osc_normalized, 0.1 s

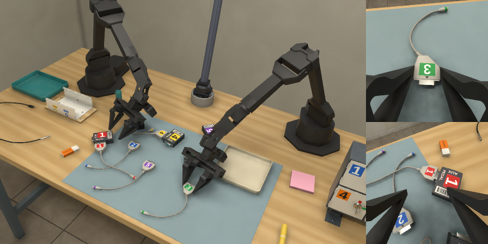R 387 -202 55, 56 -31 -77, -51 -86 -2, 66. L 489 116 14, 56 -23 -80, -38 -92 0, 39. Camera 1156 304 828, -74 -25 -62, -35 94 4

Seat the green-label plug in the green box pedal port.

[0.000, 0.005, 0.001, 0.003, -0.003, 0.014, -0.99, 0.000, 0.000, 0.000, 0.000, 0.000, 0.000, 0.13]
